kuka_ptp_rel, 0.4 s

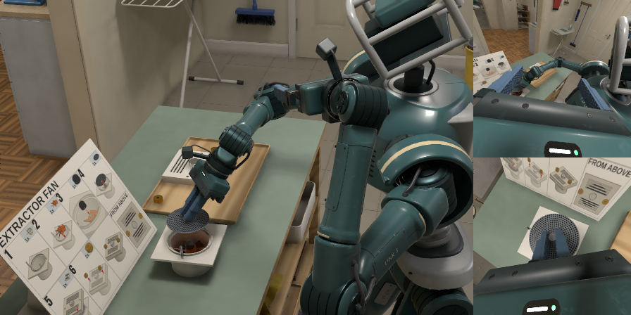R joints 62 33 -72 112 -141 76 52, 518 -54 144, 59 23 -78, 38 -93 1, 15. L joints 76 48 2 128 -58 84 19, 255 149 561, 26 -93 -27, -96 -27 0, 110. Torso joints 464. Base. Camera 388 1225 1091, 0 -85 -53, -100 3 -5

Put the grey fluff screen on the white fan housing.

R: PTP_REL {A1 -0.72, A2 -1.79, A3 -0.88, A4 -1.17, A5 -1.80, A6 -0.67, A7 0.42}
R: GRIP(0.5)
L: PTP_REL {A1 -0.11, A2 0.02, A3 0.11, A4 -0.02, A5 0.04, A6 0.04, A7 -0.06}
